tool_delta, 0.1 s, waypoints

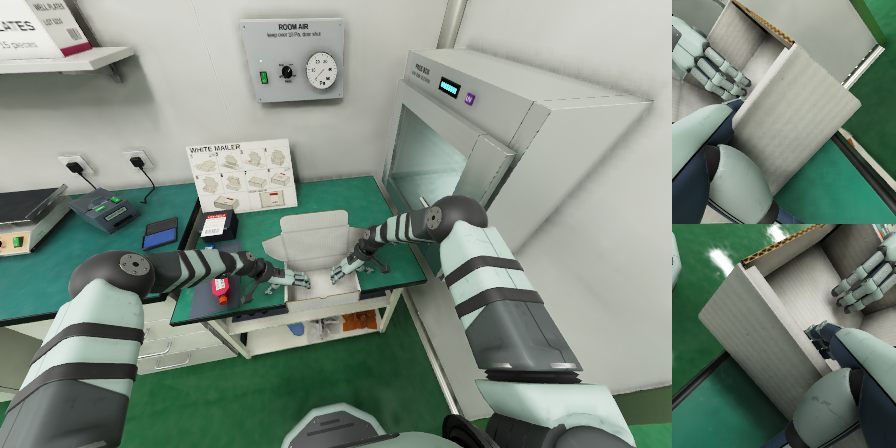R 60 687 415, 19 98 5, -96 20 -18, 81, tips 13 -31 89, 18 110 90, 3 111 91, -10 111 88. L -163 694 368, 0 100 2, -98 0 -19, 81, tips 13 31 89, 18 -110 90, 3 -111 90, -11 -111 88. Base. Camera 1492, 0 71 70, 100 0 0

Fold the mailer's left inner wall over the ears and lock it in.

R500500500505502502500t500500500i500500500m500490506r500499500 L499505500502502499500t500500500i500500500m500500500r500501500 B500501500
